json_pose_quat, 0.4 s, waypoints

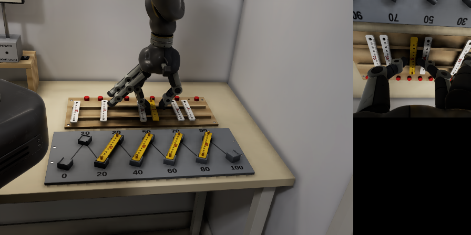R 653 19 38, -1 2 -100, -61 79 3, 23, tips 0 -24 176, 30 125 157, 0 22 178, -30 124 158. Camera -144 -406 520, 79 35 -50, 45 -89 10
{"arm": {"position": [0.653, 0.019, 0.038], "rotation": [0.004, 0.325, -0.946, -0.012], "gripper": 0.023, "thumb": [0.000, -0.024, 0.176], "index": [0.030, 0.125, 0.157], "middle": [0.000, 0.022, 0.178], "ring": [-0.030, 0.124, 0.158]}}

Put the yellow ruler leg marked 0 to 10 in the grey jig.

{"arm": {"position": [0.651, 0.021, 0.025], "thumb": [0.000, -0.024, 0.175], "middle": [0.000, 0.023, 0.179], "ring": [-0.030, 0.125, 0.157]}}
